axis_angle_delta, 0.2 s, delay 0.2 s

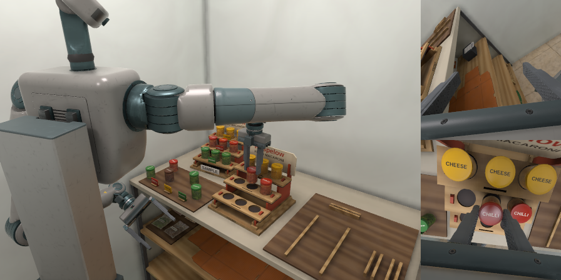R 489 -375 1063, 0 1 -100, -35 -94 -1, 47. L 209 -80 869, -15 -88 -44, -78 38 -50, 128. Base. Camera -537 -611 1629, 85 35 -38, 37 -93 -2

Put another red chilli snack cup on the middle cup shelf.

right position: 0.0 -0.3 -1.5; rotation: -0.31 -0.23 -0.92 1.1; gripper: 4.2
left position: 0.0 0.0 0.0; rotation: -0.85 0.53 -0.01 0.1
base: 0.0 0.0 0.0
